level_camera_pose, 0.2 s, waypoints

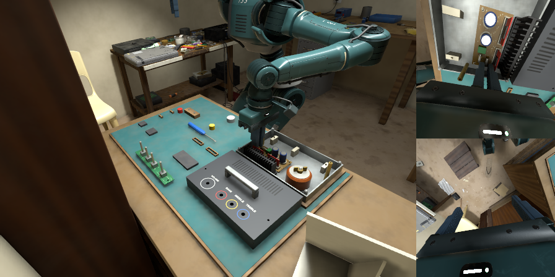R -167 170 1270, 0 100 0, 24 0 -97, 110. L 116 429 562, 0 100 0, -79 0 -62, 8. Base. Camera 477, -4 58 81, 100 6 0
R458543568500600500524500403110 L529607390500600500421500438008 B500500500

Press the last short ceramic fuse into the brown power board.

L529607390499600500421499439000
